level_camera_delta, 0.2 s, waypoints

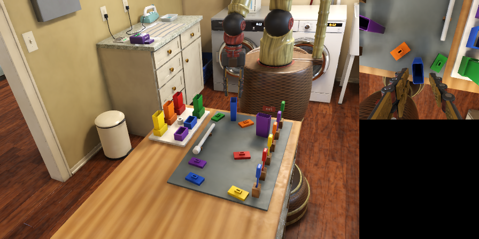R 170 563 1099, -1 100 1, -98 -1 21, 42. Base. Camera 708, -5 53 85, 100 10 0

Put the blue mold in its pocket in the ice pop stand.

R502504499500500499500 B500500500
